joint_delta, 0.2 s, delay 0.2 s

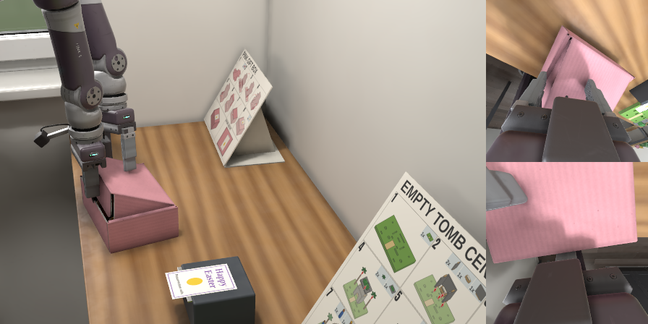R joints -32 33 36 102 1 9 26, 337 -15 948, 0 0 -100, 8 -100 0, 0. L joints -11 36 33 96 42 19 -4, 411 75 960, -2 -22 -98, 42 -89 19, 77. Torso joints 852. Base. Camera 174 -1297 1673, 32 83 -46, 93 -36 1

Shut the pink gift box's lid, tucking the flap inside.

R499478518532503471498500 L462578399521285516748499
